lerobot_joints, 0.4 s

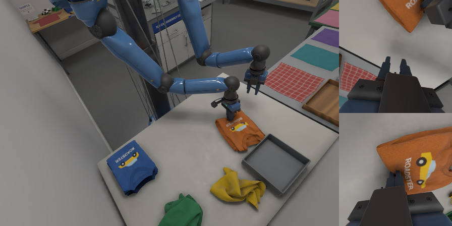R joints -42 26 69 -9 -90 -34, 500 115 17, 17 -5 -98, 95 -26 18, 5. L joints 9 12 107 1 -114 -79, 498 281 102, 8 0 -100, -94 -34 -8, 30. Torso joints 687. Base. Camera 790 -385 796, -56 28 -78, 61 78 -16
{"right_j1.pos": -41.8, "right_j2.pos": 26.3, "right_j3.pos": 69.5, "right_j4.pos": -8.6, "right_j5.pos": -90.4, "right_j6.pos": -33.5, "right_grip.pos": 5, "left_j1.pos": 9.2, "left_j2.pos": 11.7, "left_j3.pos": 107.3, "left_j4.pos": 0.6, "left_j5.pos": -114.2, "left_j6.pos": -79.0, "left_grip.pos": 31, "t1.pos": 687.0, "forward.pos": 0.0, "left.pos": 0.0, "turn_left.pos": 0.0}

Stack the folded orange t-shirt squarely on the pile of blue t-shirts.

{"right_j1.pos": -42.2, "right_j2.pos": 25.3, "right_j3.pos": 72.4, "right_j4.pos": -9.4, "right_j5.pos": -91.7, "right_j6.pos": -33.6, "right_grip.pos": 7, "left_j1.pos": 9.2, "left_j2.pos": 11.7, "left_j3.pos": 107.3, "left_j4.pos": 0.6, "left_j5.pos": -114.3, "left_j6.pos": -79.0, "left_grip.pos": 31, "t1.pos": 686.7, "forward.pos": 0.0, "left.pos": -0.1, "turn_left.pos": 0.0}
